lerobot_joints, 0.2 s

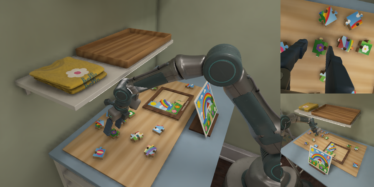R joints -23 34 87 -8 42 -156, 658 241 55, 29 2 -96, 8 -100 0, 57. Torso joints 18. Base. Camera 75 653 694, 60 -59 -54, -71 -71 -1
{"j1.pos": -23.0, "j2.pos": 34.2, "j3.pos": 87.4, "j4.pos": -8.2, "j5.pos": 42.4, "j6.pos": -156.1, "grip.pos": 63, "t1.pos": 17.9, "forward.pos": 0.0, "left.pos": 0.0, "turn_left.pos": 0.0}

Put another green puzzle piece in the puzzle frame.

{"j1.pos": -22.9, "j2.pos": 34.2, "j3.pos": 87.3, "j4.pos": -8.1, "j5.pos": 42.4, "j6.pos": -156.2, "grip.pos": 63, "t1.pos": 17.9, "forward.pos": 0.1, "left.pos": 0.0, "turn_left.pos": 0.0}
